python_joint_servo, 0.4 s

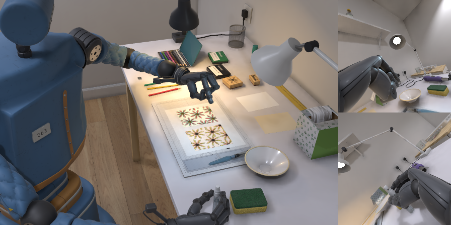R joints 48 -1 -20 59 112 -34 -13, 707 36 75, 3 100 6, 99 -4 15, 16, tips 17 31 124, 25 64 125, 6 63 125, -14 64 121. L joints -3 57 12 132 13 -21 65, 557 328 172, 75 -38 -55, -62 -11 -77, 0, tips 25 -43 81, 24 -48 124, 6 -44 75, -13 -40 67. Torso joints 206. Camera 939 -632 856, -40 71 -58, 87 48 -1
right.servo_j([0.838, -0.010, -0.354, 1.026, 1.961, -0.596, -0.229])
right.gripper.move(0.016)
right.move_thumb(0.017, 0.031, 0.124)
right.move_index(0.025, 0.064, 0.125)
right.move_middle(0.006, 0.063, 0.125)
right.move_ring(-0.014, 0.064, 0.121)
left.servo_j([-0.058, 0.987, 0.217, 2.307, 0.222, -0.373, 1.128])
left.gripper.move(0.000)
left.move_thumb(0.025, -0.043, 0.081)
left.move_index(0.024, -0.048, 0.124)
left.move_middle(0.006, -0.044, 0.075)
left.move_ring(-0.013, -0.040, 0.067)
torso.move(0.206)

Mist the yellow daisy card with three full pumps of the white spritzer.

right.servo_j([0.839, -0.010, -0.353, 1.025, 1.962, -0.597, -0.230])
right.gripper.move(0.000)
right.move_thumb(0.017, 0.034, 0.123)
right.move_index(0.025, 0.060, 0.124)
right.move_middle(0.006, 0.056, 0.124)
right.move_ring(-0.013, 0.054, 0.121)
left.move_thumb(0.025, -0.043, 0.080)
left.move_index(0.023, -0.048, 0.124)
